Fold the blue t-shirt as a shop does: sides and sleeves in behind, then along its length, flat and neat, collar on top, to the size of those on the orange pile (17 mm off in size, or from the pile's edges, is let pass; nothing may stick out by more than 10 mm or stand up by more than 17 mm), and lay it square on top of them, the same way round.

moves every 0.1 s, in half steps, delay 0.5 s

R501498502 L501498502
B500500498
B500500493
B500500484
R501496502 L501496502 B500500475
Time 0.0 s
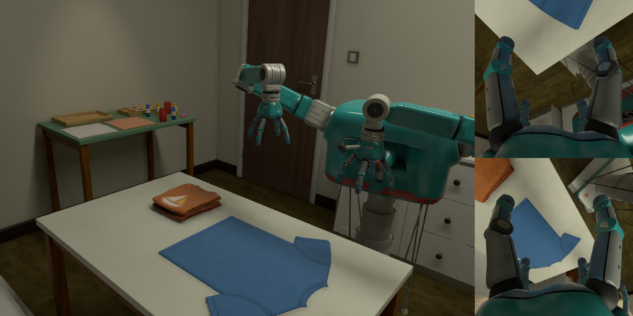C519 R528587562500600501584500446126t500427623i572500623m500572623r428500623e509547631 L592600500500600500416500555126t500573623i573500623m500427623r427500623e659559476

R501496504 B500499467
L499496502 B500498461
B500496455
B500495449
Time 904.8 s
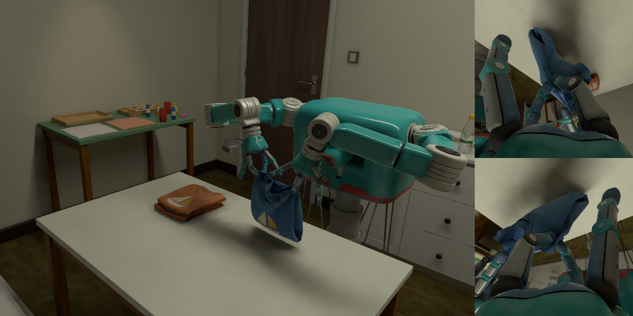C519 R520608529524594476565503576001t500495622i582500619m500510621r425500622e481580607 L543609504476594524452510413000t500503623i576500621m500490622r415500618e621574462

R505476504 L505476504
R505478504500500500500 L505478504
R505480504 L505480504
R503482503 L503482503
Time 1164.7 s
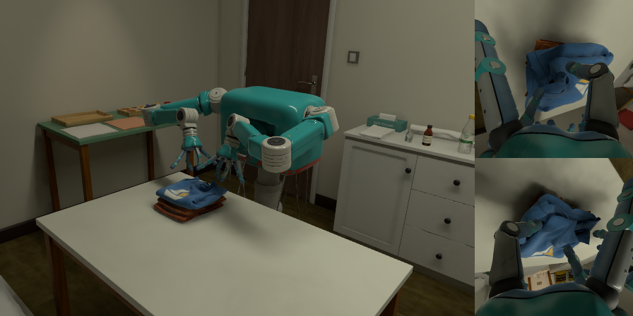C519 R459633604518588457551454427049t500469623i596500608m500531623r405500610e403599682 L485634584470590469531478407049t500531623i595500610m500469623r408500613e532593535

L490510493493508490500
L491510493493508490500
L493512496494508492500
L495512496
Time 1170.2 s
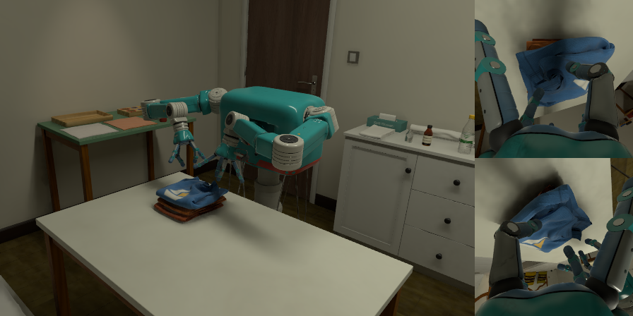C519 R453627604527588460577456453049t500469623i596500608m500531623r405500610e402593686 L484630579468593484514488402049t500531623i595500610m500469623r408500613e542589528

R498494501 L502488486508502502500
R500496500500498500500 L502492494
hold
L500496500499500502500
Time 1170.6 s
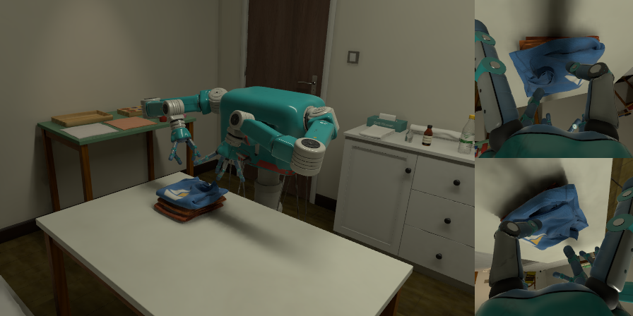C519 R451624603528588462583458464049t500469623i596500608m500531623r405500610e401592686 L484626571461592499509503400049t500531623i595500610m500469623r408500613e555590522

hold
L502498501
hold
hold
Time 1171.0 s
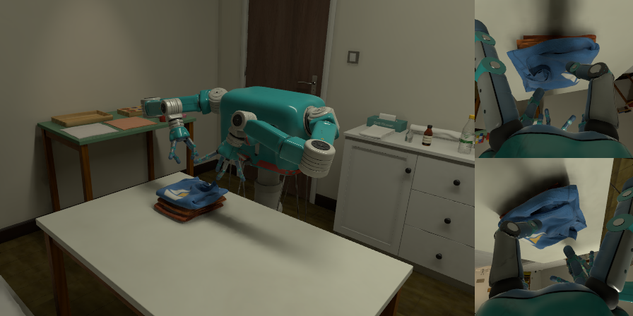C519 R450623603529588463585458468049t500469623i596500608m500531623r405500610e401591686 L484623568460591505507509401049t500531623i595500610m500469623r408500613e560590520

L501498502
L501500502
hold
hold
hold
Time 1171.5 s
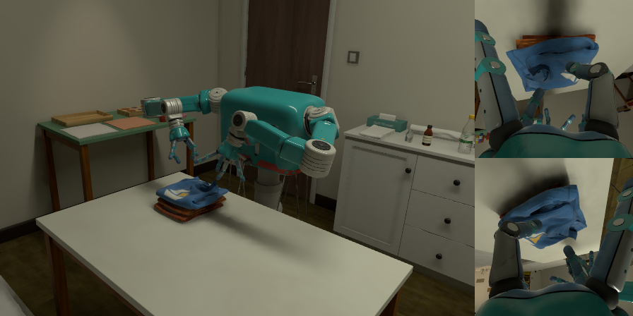C519 R450623603529588463585458468049t500469623i596500608m500531623r405500610e401591686 L484623568459591505507509401049t500531623i595500610m500469623r408500613e561590520

Lt500502501i501500499m500498501r498500498
Lt500512504i495500504m500488504r503500502
Lt500525504i487500509m500473504r510500507
Lt500536500i481500512m500467501r515500509
Li484500509m500469497r514500507
Lt500517496i491500504m500481496r508500503
Lt500507497i497500500r502500500
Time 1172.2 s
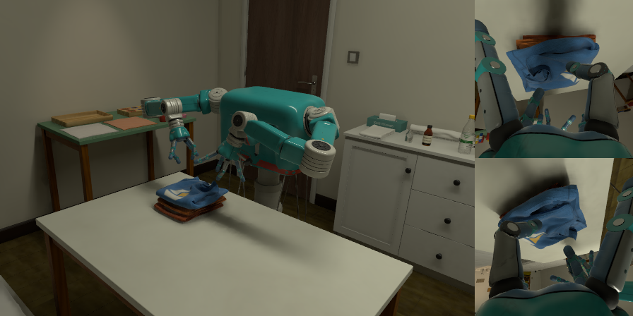C519 R450623603529588463585458468049t500469623i596500608m500531623r405500610e401591686 L484624568459591505507509401051t500532623i595500610m500468623r409500613e561591520

Li501500498r498500498
Li503500497r497500497
Rt500498501i499500501m500502501r500500499 Lt500501500i504500497
Rt500488503i494500505m500512503r505500504
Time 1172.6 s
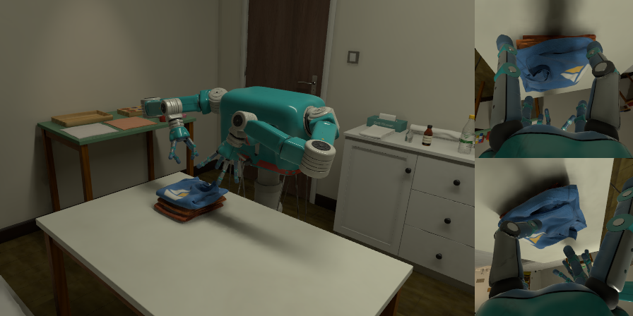C519 R450623603529588463585458468049t500469623i596500608m500531623r405500610e401591686 L484624568459591505507509401121t500568625i573500624m500433625r427500624e561591520

Rt500474503i485500510m500527502r513500509
Rt500467501i480500513m500535500r518500511
Rt500471497i482500510m500531497r516500508 Lr499500500
Rr509500503
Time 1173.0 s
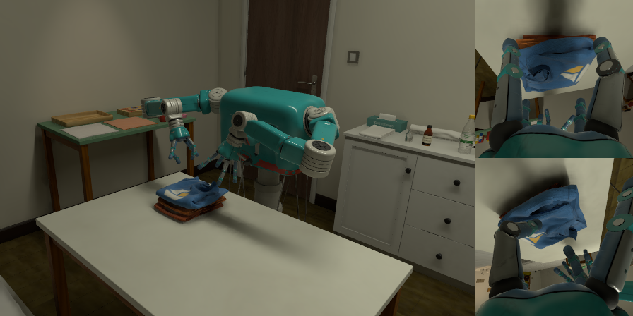C519 R450623603529588463585458468049t500469623i596500608m500531623r405500610e401591686 L484624568459591505507509401126t500572623i569500626m500428624r430500626e561591520

Rt500491497i494500503r502500500
hold
hold
R498498499498496501500t500511500i491500500m500492499r508500499 L499498498502502501500t500491500i492500500m500508500r509500500
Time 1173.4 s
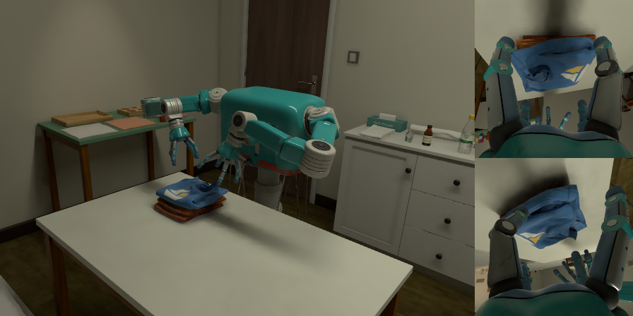C519 R450623603529588463585458468106t500440627i581500619m500560626r422500622e401591686 L484624568459591505507509401126t500573623i573500623m500428623r428500623e561591520

R497498497496494501500t500513500i487500500m500488500r512500500 L497498495506502502500t500488500i488500500m500512500r512500500
R495498495492494498500t500512500 L496498493509502505500t500489500i489500500r511500500
R495500495490492497500t500508499i490500499m500490499r510500499 L493500490511502505500t500491499i490500499m500509499r510500499
R494502492488488497500t500506500i489500500m500489500r510500500 L491502487513504506500t500494500i489500500m500510500r511500500
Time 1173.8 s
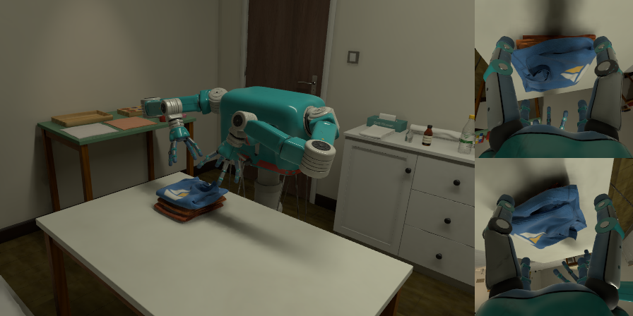C519 R450623603529588463585458468126t500427623i573500623m500572624r428500624e401591686 L484624568459591505507509401126t500573623i573500623m500428623r427500623e561591520

R493502490488486497500t500505500i488500500m500489500r511500500 L492502485514504508500t500495500i489500500m500511500r511500500
R491502489487484496500t500505500i495500500m500495500r510500500 L490502483518504509500t500495500i495500500m500510500r505500500
R491502489485482496500t500506500i495500500m500496500r504500500 L490502483520504510500t500494500i495500500m500504500r504500500
R490504491485484496500t500507500i496500500m500496500r504500500 L490504483518504509500t500493500i496500500m500504500r504500500
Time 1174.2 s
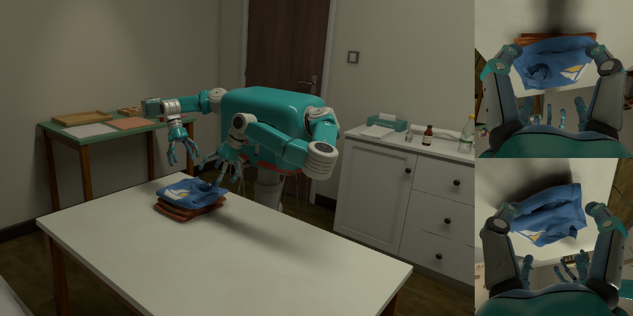C519 R449623602532586461586456473107t500440623i561500623m500561624r439500624e401592687 L483624567457590510506514401108t500561623i561500624m500439624r439500624e563592520

R492506492484484498500t500499500i493500500m500494500r505500500 L492504485518506509500t500501500i494500500m500505500r506500500
R494504492484484498500t500507500i481500498m500481498r518500498 L493504488520506510500t500493500i483500498m500518498r518500498
R493504494485484496500t500502500i499500500m500499500r501500500 L493506488520504510500t500498500i499500500m500501500r501500500
R493506496485484496500t500507499i495500499m500494499r506500499 L494506490518504509500i498500500m500501500r502500500
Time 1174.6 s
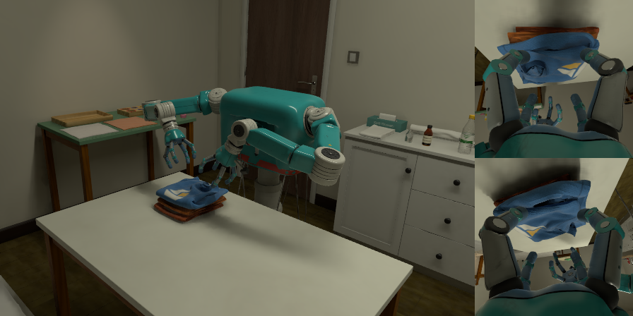C519 R447624600539581456587452488090t500447623i550500623m500551623r451500623e402595690 L481625563453585523501527404090t500554623i551500623m500451624r449500623e568596519

R495506496485484496500t500499500i509500501m500508501r492500501 L496506493518506511500t500499500i507500501m500492501r493500501
R496506499485486494500t500499500r494500500 L498506493518504511500t500499500m500495500
R498506501486490492500m500506500 L500506494518502511500i504500500r496500500
R499506502486494490500i503500500 L501506496515502513500
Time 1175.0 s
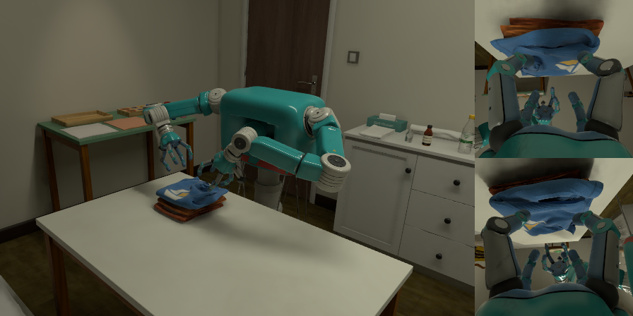C519 R446625598546575453586449503080t500450623i543500623m500544623r457500623e403600692 L479626561449578535496539408081t500550623i544500623m500457623r456500623e573602520

R498508501487498488500 L501508498513502514500
R498510501487500486500 L501510498513500514500
R499510504487500486500 L501508498512500516500
R499508504487500486500 L502508499513500514500
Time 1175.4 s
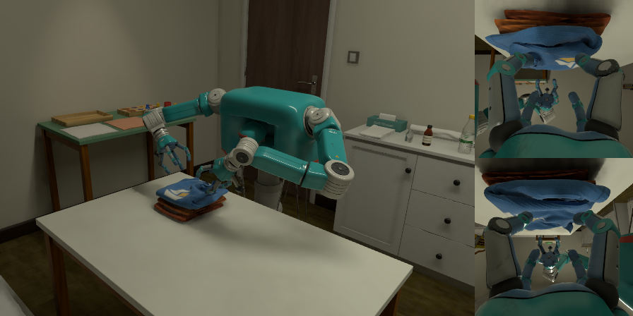C519 R444627597556566450582447520078t500454623i545500623m500545624r455500623e404605694 L477627558444567549489552415079t500547623i545500624m500455624r455500624e577608522

R499508502489500487500 L502510499511500513500
R499508502491500489500 L502508499509500511500
R499506502492500492500 L502506499508500508500
R499504502493500494500 L502504501506500508500
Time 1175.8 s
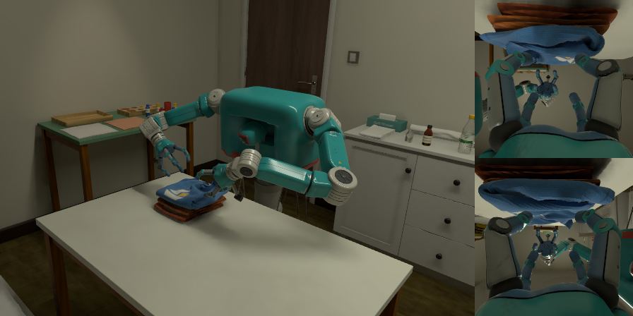C519 R444629597562555445576441528080t500453623i547500623m500547623r454500623e407611698 L477630558438555556482559421080t500546623i547500623m500453623r453500623e581614524

R499502502497500495500 L502502501505500505500
R502500501499500498500
hold
R501498502
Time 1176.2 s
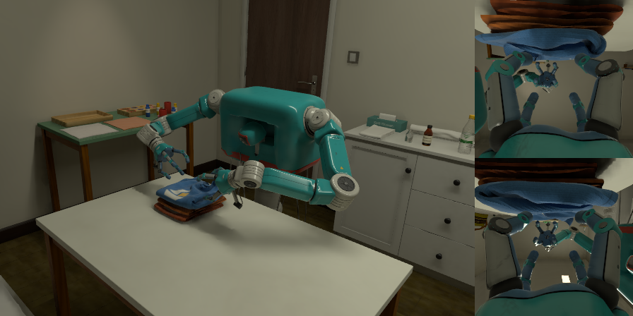C519 R444631597567544441571437533080t500453623i547500623m500547623r453500623e410617701 L477631557433545560476564426080t500546623i547500623m500453623r453500623e584621527

L501498502
hold
R502498499 L499500502
R505500497501500502500 L497500503498500499500
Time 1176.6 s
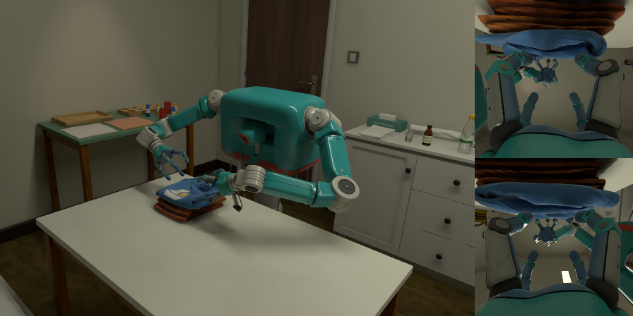C519 R443632597568541440569436534080t500453623i547500623m500547623r453500623e411620701 L477632557432541561474565428080t500546623i547500623m500453623r453500623e585624529

R507500498e495490496 L495500505497500497500
R509500496503500503500e495490496 L494500507497500497500
R510502494505502504500e496494493 L493502509497498497500
R512504495505502504500 L493502509495498495500
R512504495505500505500 L493504509493500494500
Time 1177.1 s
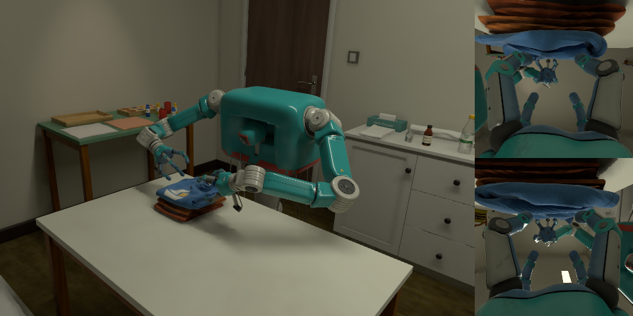C519 R444632597568541440569436534080t500453623i547500623m500547623r453500623e411620701 L477632557432541561474565428080t500546623i547500623m500453623r453500623e585624529

R512504493505500505500 L493506510495500495500
R510506493503500505500 L492506508497500495500
R510508494503500505500 L492508508497500497500
R507508496503500503500 L493510509497500497500
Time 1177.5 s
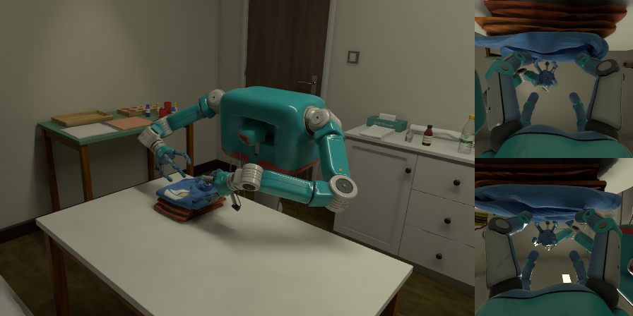C519 R445633596567544440570436532080t500453623i547500623m500547623r453500623e410618700 L476633558433544560476564427080t500546623i547500623m500453623r453500623e583623529

R508508494501500502500 L493508509497500497500
R508508494501500502500 L494506507497500497500
R507506496501500502500 L494506507
R507504496501500502500 L494504507498500499500
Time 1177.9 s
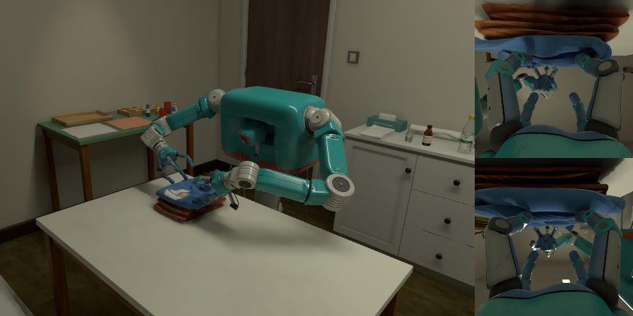C519 R448635594565549442573438530080t500453623i547500623m500547623r453500623e410618698 L474635560435549558479562424080t500546623i547500623m500453623r453500623e580621528

R507502496 L496504507498500499500
R507500496502500501500 L496502507499500498500
R507500496 L496502505
R505500497 L497500503
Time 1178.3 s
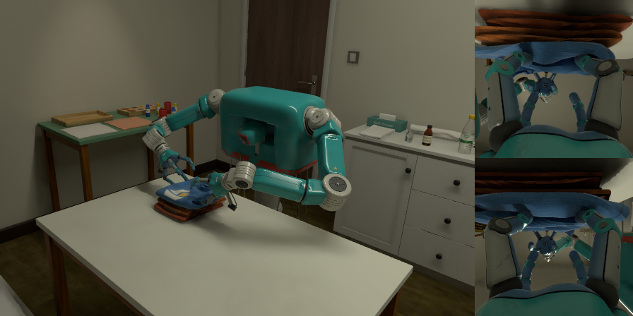C519 R449638593564551443574439529080t500453623i547500623m500547623r453500623e410618696 L472638562436552557481561423080t500546623i547500623m500453623r453500623e578621528

R504500499
L499498502
hold
hold
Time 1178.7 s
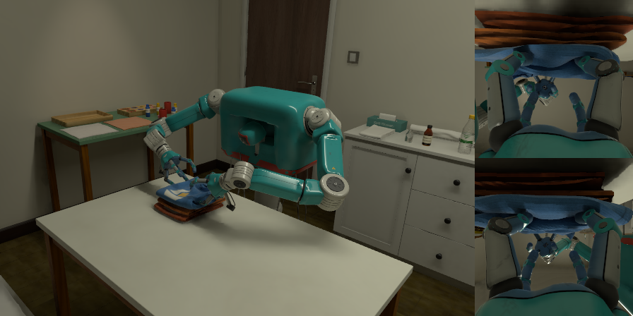C519 R450639592564552443575440528080t500453623i547500623m500547623r453500623e410618694 L471639563436553556481560422080t500546623i547500623m500453623r453500623e577622528

hold
R502498501499500502500
R502498499 L499498502
R505498497 L499498504
R505498497 L499498504
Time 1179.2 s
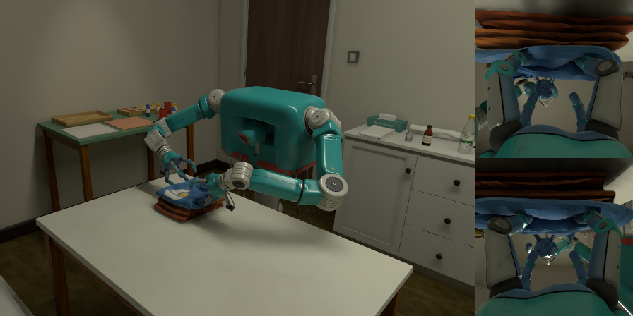C519 R451639591564553444575440528080t500453623i547500623m500547623r453500623e410619693 L470640563437553556481560422080t500546623i547500623m500453623r453500623e576622528

R505498497 L496498505
R505498495i501500499 L496498505
R508498494 L495498505
R508498494 L494498507
R508498494 L493498509
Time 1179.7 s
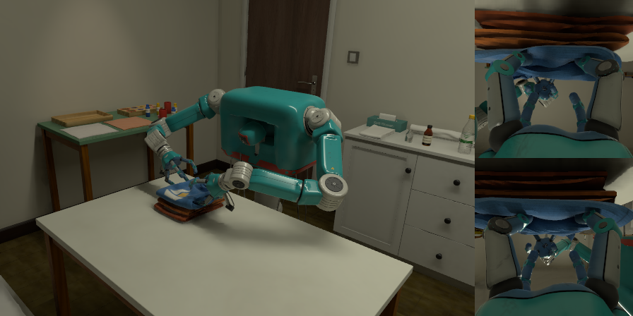C519 R451639591563553444575440528080t500453623i546500623m500547623r453500623e410618693 L470640563437553556481560422080t500546623i547500623m500453623r453500623e576622528

R508498494 L493496509t500501500
R510498494i500500501 L496498507
R510498494 L496498507
R507498496 L494498507
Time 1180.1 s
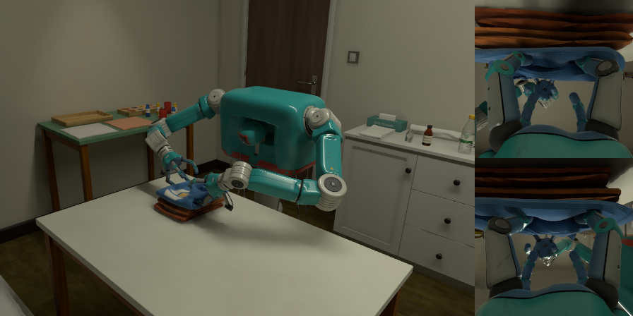C519 R453639589563553444575440528080t500453623i547500623m500547623r453500623e410619692 L469640564437553556481560422080t500546623i547500623m500453623r453500623e575622528

R507498496 L494498507
R508498494 L494498507
R510498494 L494498507
R507498496 L494498507t500499500
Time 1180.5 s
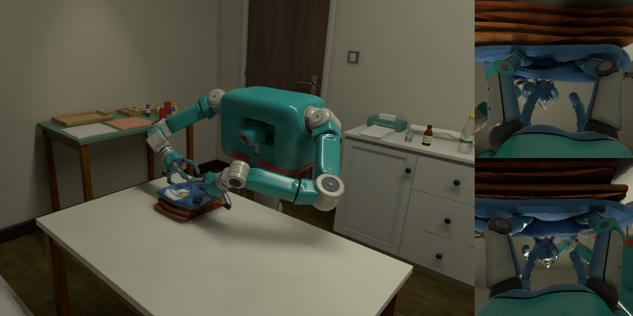C519 R454639588563553444575440528080t500453623i547500622m500547623r453500623e410619690 L468640566437553556481560422080t500547623i547500623m500453623r453500623e573622529

R505498497 L496498507
R505498497 L496498505
R505498497i501500500
hold
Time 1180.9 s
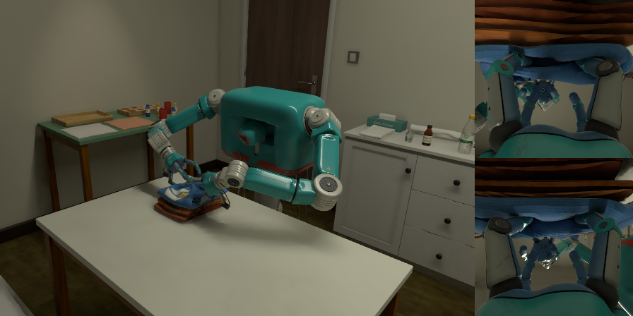C519 R456639587563553444575440528080t500453623i547500623m500547623r453500623e410619688 L466640567437553556481560422080t500547623i547500623m500453623r453500623e572622529

hold
Lt500500499
hold
hold
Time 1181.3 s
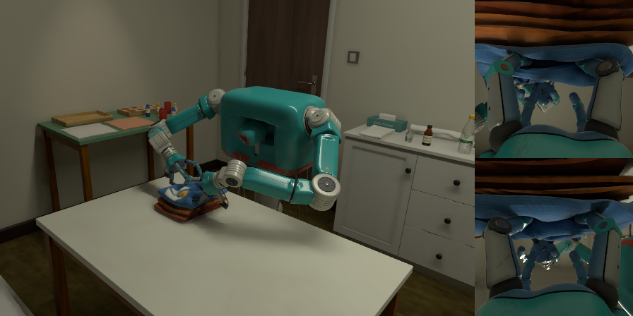C519 R457639586563553444575440528080t500453623i546500623m500547623r453500623e411620687 L465640568437553556481560422080t500546623i547500623m500453623r453500623e570622529

L499496502t500501500
R502496501
R502494501 L501494502
R502494501 L501494502
R502492501 L499492502
R501492502 L499492502
R499492502 L499492502
R500492500 L501492502
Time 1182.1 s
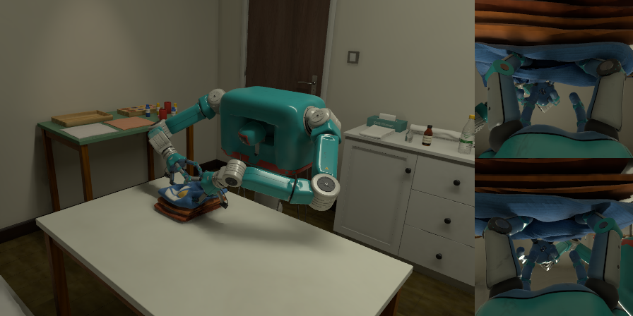C519 R457639586563553444575440528080t500453623i547500623m500547623r453500623e411620687 L465640568437553556481560422080t500547623i547500623m500453623r453500623e570622529

R502492501 L502490501
R501492502 L502490499
R496490505 L505492497
R493492509 L507494496
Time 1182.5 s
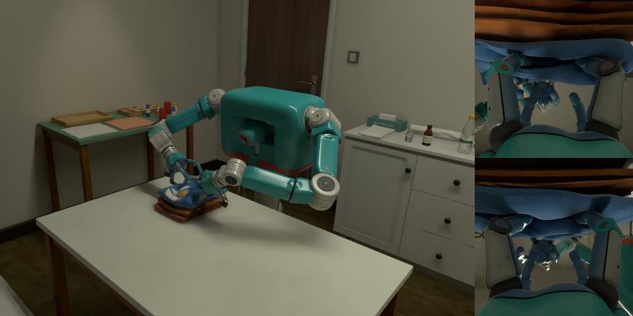C519 R457638586563553444575440528080t500453623i547500623m500547623r453500623e410619687 L465639568437553556481560422080t500547623i547500623m500453623r453500623e570622529

R491492510 L510492493
R491492510 L513492491
R490492512e493488510 L513492491498500499500
R488492513 L515492490
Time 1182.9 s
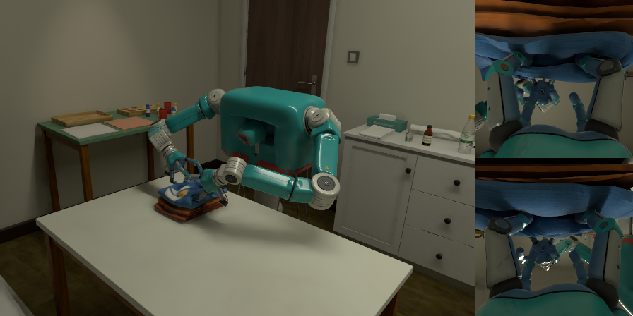C519 R457637586563553444575440528080t500453623i547500623m500547623r453500623e410619687 L465637568437553556481560422080t500547623i547500623m500453623r453500623e570621529

R488492513502500501500 L515490490
R486492515501500502500 L518490488
R486490515 L516488486498500499500
R486488515502500501500 L516488488499502498500
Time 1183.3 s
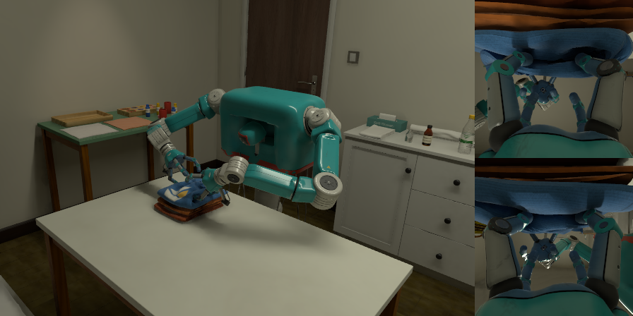C519 R455636587563553443575440528080t500453623i547500623m500547623r453500623e410618689 L467636566436553556481560422080t500547623i547500623m500453623r453500623e572621528

R486488515505500504500 L516486488497500495500
R486486513506500508500 L516484488493500494500
R486484513506500508500 L515482490491500493500
R486480513506500508500 L513482489492500492500
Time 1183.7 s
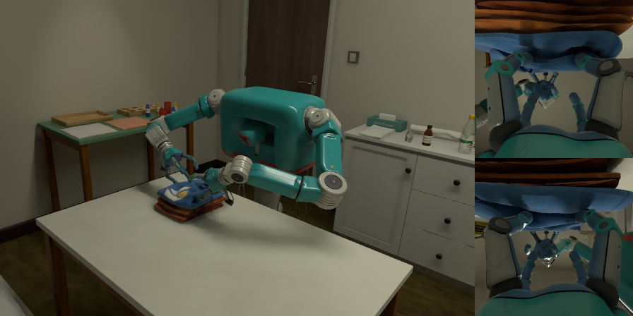C519 R452635590563554444575440527080t500453623i547500623m500547623r453500623e408615692 L469635564437553556481560422080t500547623i547500623m500453623r453500623e575619527

R488480513506500508500 L513480489494500492500
R489478511508500508500 L513478491492500492500
R495482505511500511500 L507480496489500487500
R499486498514500516500 L499486502486500484500
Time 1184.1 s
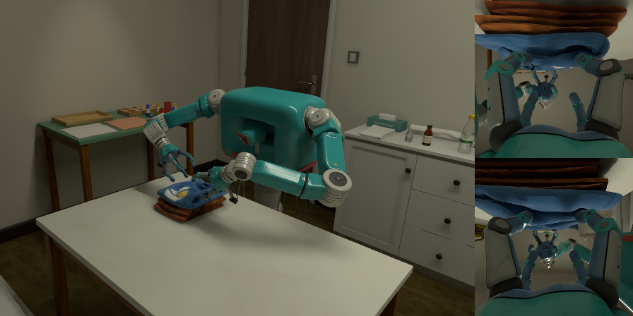C519 R448633593561558446577442526080t500453623i547500623m500547623r453500623e407612694 L473633561439557554483558420080t500547623i547500623m500453623r453500623e577616525

R500488494516500517500 L496488505486500484500
R502488492516500517500 L498486506486500484500
R502488494514500518500 L498486506484500483500
R502486494514500518500 L498488506484500483500
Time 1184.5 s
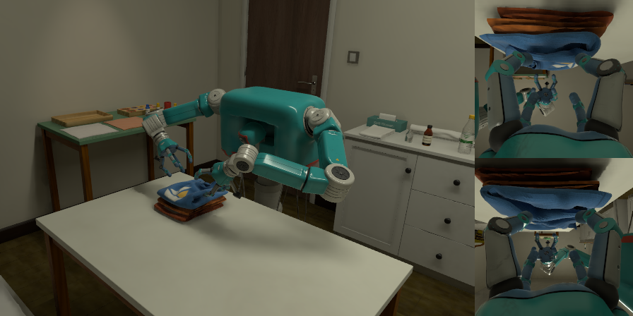C519 R445629596557564449581446523080t500453623i547500623m500547623r453500623e405607695 L476629558442564551487554417080t500547623i547500623m500453623r453500623e578610522

R502488494516500517500 L498488506484500481500
R502488492516500517500 L499488504484500481500
R502488492516500517500 L499488504484500483500
R502488494516500519500 L498488506484500483500
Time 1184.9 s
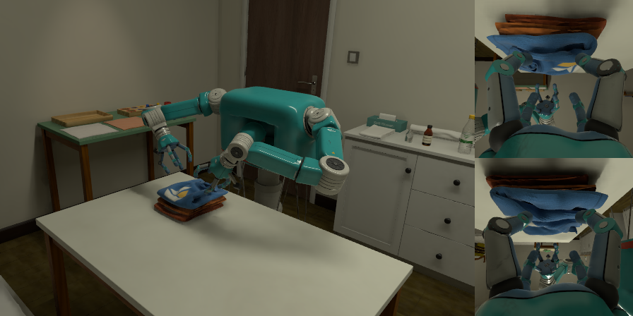C519 R445627595550575456586453518080t500453623i547500623m500547623r453500623e403600688 L476627558450574544492547412080t500547623i547500623m500453623r453500623e571603520

R502488494514500518500 L498486506484500483500
R502488492514500516500 L498486506484500483500
R502488494516500517500 L498488506486500482500
R502488494516500519500 L498488506486500482500
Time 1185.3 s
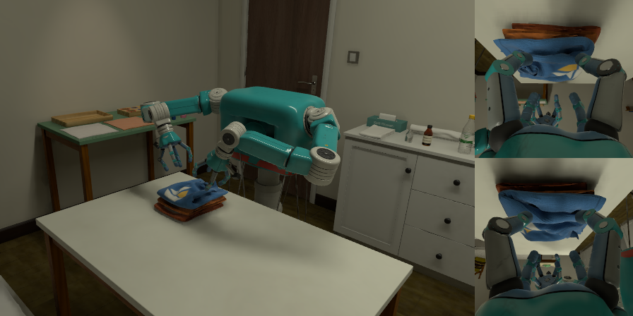C519 R445625594538586467593464512080t500453623i547500623m500547623r453500623e402594679 L476625559462586533499535406080t500547623i547500623m500453623r453500623e564596520

R502488492516500519500e511468460 L498488506484500483500
R502488492514500516500e513468460 L498488506484500483500
R502488494514500516500 L499490504486500484500
R502490494512500516500 L498490506487500486500
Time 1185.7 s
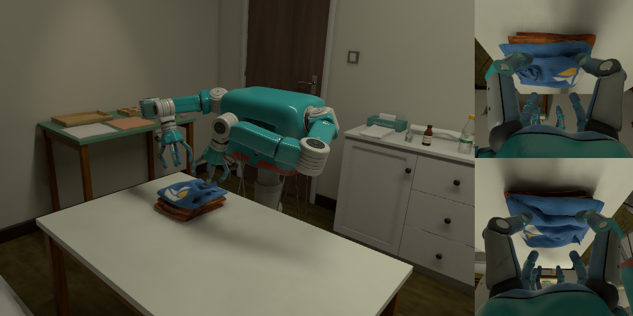C519 R445623592526594477597476509080t500453623i547500623m500547623r453500623e403588670 L476623559474594522503523403080t500547623i547500623m500453623r453500623e555589521

R502490494511500513500 L498490506489500489500
R503492497509500511500 L499490504491500489500
R501492498508502508500 L499492504492500492500
R501494498505500505500 L501494502493500494500
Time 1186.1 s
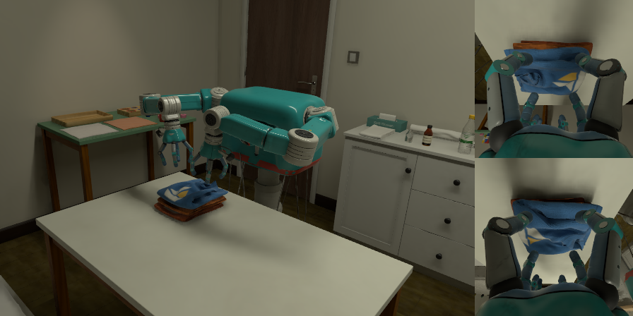C519 R445621591513599489599488507080t500453623i547500623m500547623r453500623e406582661 L475621560487599511505512401080t500547623i547500623m500453623r453500623e547583524

L501496502
hold
hold
hold
